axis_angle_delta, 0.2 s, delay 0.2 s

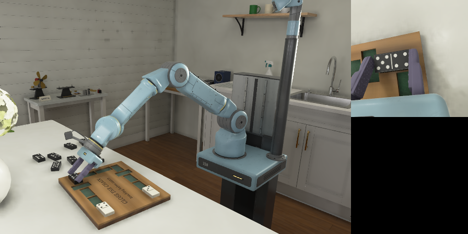R 806 -132 37, 75 -6 -66, -10 -99 -3, 56. Base. Camera 1201 719 488, -69 -67 -27, -70 72 3

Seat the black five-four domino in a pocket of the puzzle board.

position: -0.2 0.2 -0.4; rotation: -0.61 -0.79 -0.02 3.4; gripper: 5.2
